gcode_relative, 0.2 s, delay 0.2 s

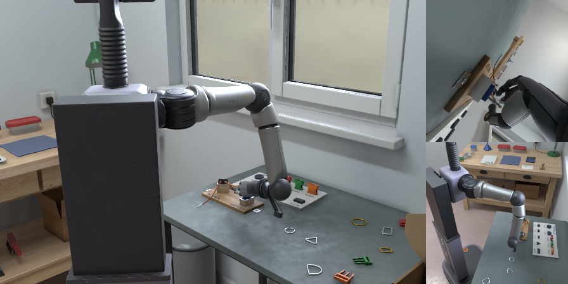R 322 -381 59, 93 -9 -35, 9 100 0, 11, tips 14 23 91, 14 57 92, 5 36 62, -8 34 56. Base. Camera -1234 -214 742, 95 -3 -31, -4 -100 -2

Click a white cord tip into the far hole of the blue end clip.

G91 G1 X0.2 Y-1.1 Z3.7 A1.4 B14.9 C-0.3 S11.7
